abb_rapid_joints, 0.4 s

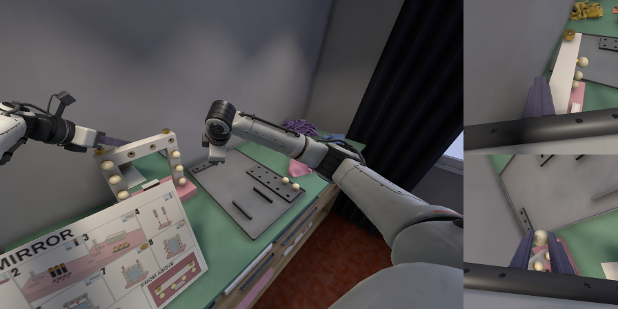R joints 72 39 -60 99 46 -95 -16, 616 -241 223, 55 -15 -82, -72 41 -56, 30. L joints 105 -18 129 35 105 64 -77, 765 30 286, 48 -63 -61, -79 -61 0, 0. Torso joints 398. Base. Head -30 33. Camera 147 -44 567, 73 -42 -55, -50 -87 0
T_ROB_R: MoveAbsJ [72.5,39.0,-60.1,99.3,46.3,-95.5,-16.0], vmax, fine, tool0;
T_ROB_R: g_MoveTo 29.6;
T_ROB_L: MoveAbsJ [104.8,-18.3,128.8,34.5,104.5,64.0,-76.9], vmax, fine, tool0;
T_ROB_L: g_MoveTo 0.0;
Set_torso [397.6];
Set_base [0.0,0.0,0.0];
Set_head [-30.0,33.1];

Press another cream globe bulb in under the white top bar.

T_ROB_R: MoveAbsJ [72.3,26.8,-59.7,99.7,35.2,-95.9,3.9], vmax, fine, tool0;
T_ROB_R: g_MoveTo 0.2;
T_ROB_L: MoveAbsJ [104.7,-18.9,129.1,35.6,104.6,64.2,-77.5], vmax, fine, tool0;
Set_base [0.2,0.1,0.0];
